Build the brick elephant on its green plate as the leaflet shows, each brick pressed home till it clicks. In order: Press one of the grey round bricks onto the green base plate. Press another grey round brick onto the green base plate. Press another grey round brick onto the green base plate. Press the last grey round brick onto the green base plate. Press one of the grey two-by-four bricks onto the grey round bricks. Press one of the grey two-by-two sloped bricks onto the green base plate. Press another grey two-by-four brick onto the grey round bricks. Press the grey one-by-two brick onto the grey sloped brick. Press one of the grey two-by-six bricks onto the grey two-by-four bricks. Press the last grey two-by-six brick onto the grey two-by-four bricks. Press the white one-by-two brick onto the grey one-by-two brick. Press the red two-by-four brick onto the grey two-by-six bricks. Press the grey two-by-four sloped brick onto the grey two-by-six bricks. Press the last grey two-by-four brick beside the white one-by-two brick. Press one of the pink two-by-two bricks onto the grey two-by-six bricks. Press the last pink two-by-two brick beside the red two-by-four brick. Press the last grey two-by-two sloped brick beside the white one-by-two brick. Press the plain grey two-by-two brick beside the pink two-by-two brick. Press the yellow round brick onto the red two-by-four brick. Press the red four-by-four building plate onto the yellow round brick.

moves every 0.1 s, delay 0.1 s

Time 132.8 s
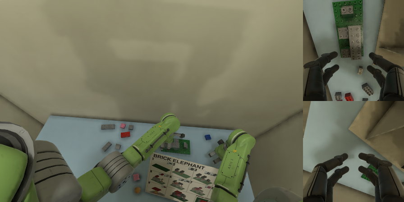C554 R593701302500600500409500458024t518480646i518520646m482520646r482481646e552636236 L522708327502600501477501403080t518547647i518451647m482452647r482546647e471628270

L451494517502518501500t500515500i500482499m500482499r500518500e483503491
L451496517502518501500t500513500i500487499m500487499r500514500e485503492
L451497517502518502500i500494499e488503495
Re500500500 L451498517501518502500t500504500e491504497
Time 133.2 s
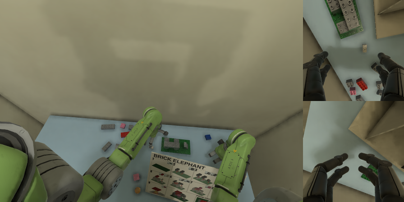C554 R593701302500600500409500458024t518480646i518520646m482520646r482481646e553636236 L501705334502600503452503412124t518568647i518429647m482430647r482570647e463629266

L451499517501518502500
L451499517502518502500
L451500517502518502500
L451500517502518502500
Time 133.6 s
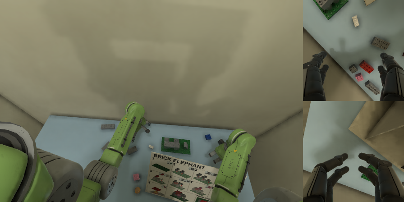C554 R593700302500600500409500458024t518480646i518520646m482520646r482481646e553636236 L480704342501600504430504429126t518572647i518428646m482428646r482573647e459631265

L451501517502518502500
L451502517502518502500
L451503517502518502500
L451505517501518502500
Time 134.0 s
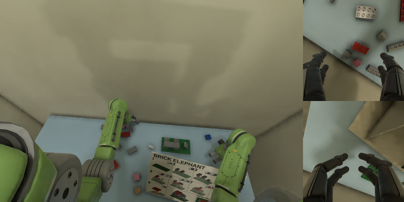C554 R593700302500600500409500458024t518480646i518520646m482520646r482481646e553636236 L459705349501600506413504451126t518572647i518428646m482428646r482572647e457632269

L452507517501518503500
L452510517502518503500
L455513516502517502500
L462515513502515502500
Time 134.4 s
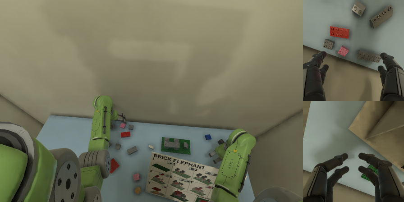C554 R594700302500600500409500458024t518480646i518520646m482520646r482481646e553636236 L438708356501600507403502477126t518572647i518428646m482428646r482572647e452633277

L471517510502512503500
L482517506501507502500
L491513503
L497507501
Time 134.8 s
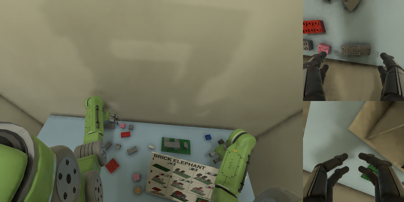C554 R594700301500600500409500458024t518480646i518520646m482520646r482481646e553636236 L425716361500600508400501494126t518572647i518428646m482428646r482572647e447633284

hold
L501500499
hold
hold
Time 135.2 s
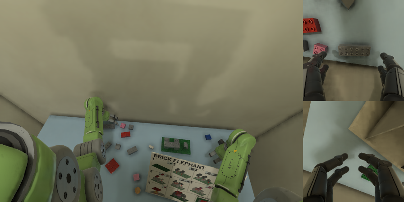C554 R594700301500600500409500458024t518480646i518520646m482520646r482481646e553636236 L424718361500600509400500494126t518572647i518428646m482428646r482572647e446633285

hold
L499506501t500495499i500506500m500506500r500495499
L498512502t500489499i500512500m500512500r500489499
L498516502t500489500i500512500m500512500r500489500
